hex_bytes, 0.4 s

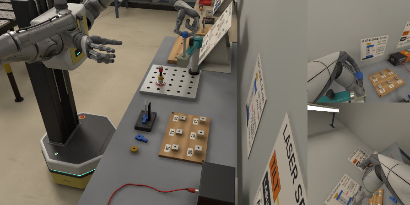R -139 433 919, 99 3 -11, -11 -8 -99, 104, tips 9 -10 133, 25 112 135, 7 113 135, -11 113 131. L 133 460 1080, -16 85 -51, -95 1 31, 11, tips 16 -30 121, 21 -65 123, 7 -48 68, -11 -46 60. Base. Camera 1621, 0 60 80, 100 0 0

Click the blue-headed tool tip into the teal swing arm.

7FD80280580080080000080080080080080080080080080080080080080D7F17DC800800800FFF800800800800800800800800800800800800800800800
